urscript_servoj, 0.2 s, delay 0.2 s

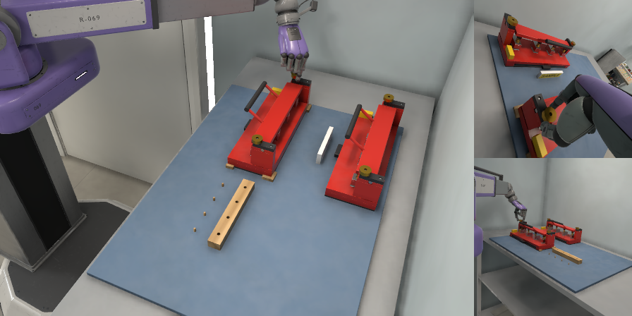R joints -49 87 237 -36 -92 97, 605 468 129, -2 0 -100, 67 -75 -1, 8, tips 15 27 122, 15 68 123, 7 33 75, -8 29 68, -17 30 60. Torso joints 668. Base. Camera 943 -554 820, -33 64 -69, 89 46 0
servoj([-0.8508, 1.5207, 0.237, -0.6252, -1.6092, 1.6950])
rq_move(233)
set_thumb([0.015, 0.027, 0.122])
set_index([0.015, 0.068, 0.123])
set_middle([0.007, 0.033, 0.075])
set_ring([-0.008, 0.029, 0.068])
set_little([-0.017, 0.030, 0.060])
set_torso([0.668])
set_base([0.000, 0.000, 0.0000])

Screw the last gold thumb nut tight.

servoj([-0.7795, 1.5126, 0.150, -0.4547, -1.0458, 0.8429])
rq_move(207)
set_thumb([0.015, 0.022, 0.122])
set_index([0.015, 0.074, 0.123])
set_middle([0.006, 0.035, 0.085])
set_ring([-0.009, 0.031, 0.074])
set_little([-0.017, 0.031, 0.068])
